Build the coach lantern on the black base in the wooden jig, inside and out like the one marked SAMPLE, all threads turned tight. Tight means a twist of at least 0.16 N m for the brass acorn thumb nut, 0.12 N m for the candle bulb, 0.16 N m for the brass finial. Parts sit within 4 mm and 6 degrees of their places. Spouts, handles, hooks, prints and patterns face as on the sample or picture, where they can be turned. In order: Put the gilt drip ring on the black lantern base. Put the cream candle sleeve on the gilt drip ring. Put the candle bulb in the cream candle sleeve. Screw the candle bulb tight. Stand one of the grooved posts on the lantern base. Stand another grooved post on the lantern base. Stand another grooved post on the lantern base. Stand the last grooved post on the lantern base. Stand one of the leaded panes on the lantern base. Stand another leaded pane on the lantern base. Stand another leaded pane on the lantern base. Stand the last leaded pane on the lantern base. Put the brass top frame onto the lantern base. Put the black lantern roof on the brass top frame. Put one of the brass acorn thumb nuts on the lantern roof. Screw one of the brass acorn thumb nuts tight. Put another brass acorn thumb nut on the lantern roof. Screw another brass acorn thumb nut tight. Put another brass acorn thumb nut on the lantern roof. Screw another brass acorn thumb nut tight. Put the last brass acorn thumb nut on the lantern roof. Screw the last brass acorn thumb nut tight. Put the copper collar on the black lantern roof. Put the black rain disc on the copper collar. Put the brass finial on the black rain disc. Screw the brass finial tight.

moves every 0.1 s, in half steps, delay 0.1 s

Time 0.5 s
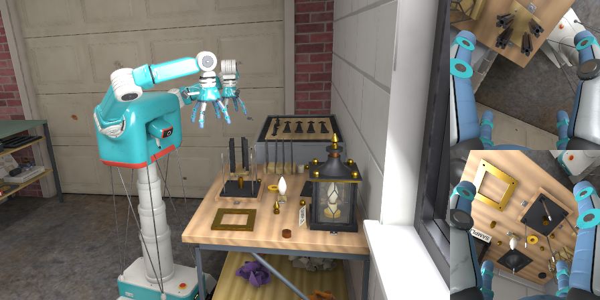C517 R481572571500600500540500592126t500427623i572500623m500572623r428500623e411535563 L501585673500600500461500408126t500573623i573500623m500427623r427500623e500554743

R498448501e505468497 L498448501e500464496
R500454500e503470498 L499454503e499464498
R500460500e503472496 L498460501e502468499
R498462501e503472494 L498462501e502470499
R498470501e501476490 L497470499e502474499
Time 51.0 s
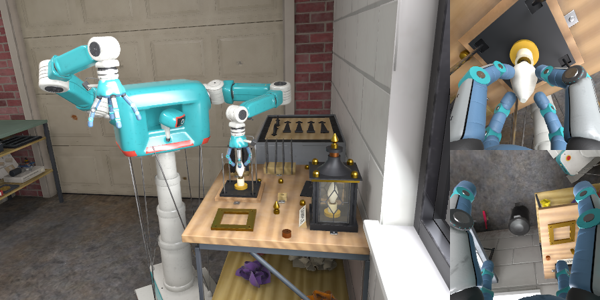C517 R410557519500600500591500541126t500427623i572500623m500572623r428500623e353524558 L507628606500600500507500400036t500525623i525500623m500475623r475500623e559564656

L501498502500386500500e500500500
L500498500500386500500
L499496503500388500500
L499496503499388498500
L499498503499386498500
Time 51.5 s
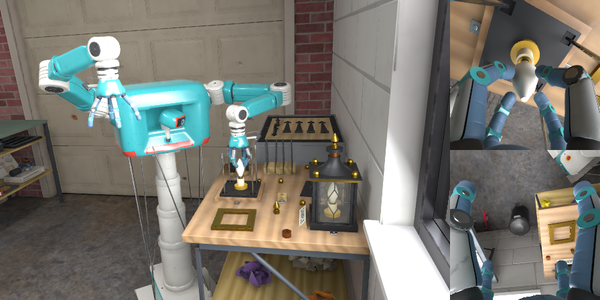C517 R410557519500600500591500541126t500427623i572500623m500572623r428500623e353524558 L507628606500600500590500456036t500525623i525500623m500475623r475500623e559565656

L498498501498388501500
L500498500498400501500
L501498502500416500500e501502502
L499498503500448500500
hold
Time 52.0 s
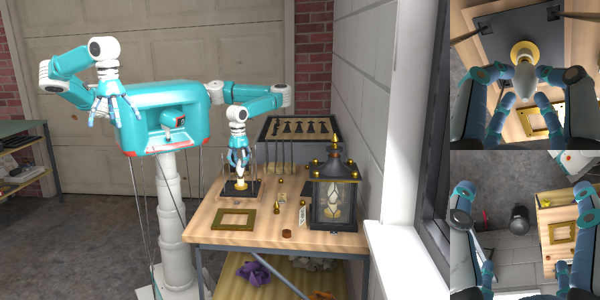C517 R410557520500600500591500541126t500427623i572500623m500572623r428500623e353524558 L507628606500600500591500542036t500525623i525500623m500475623r475500623e559567657

hold
hold
L498496501500502500500t500496500i496500500m500504500r504500500
L498496501500504500500t500495500i495500500m500505500r505500500
L501498502500504500500t500495500i495500500m500505500r505500500
L501498502500504500500t500495500i495500500m500505500r505500500
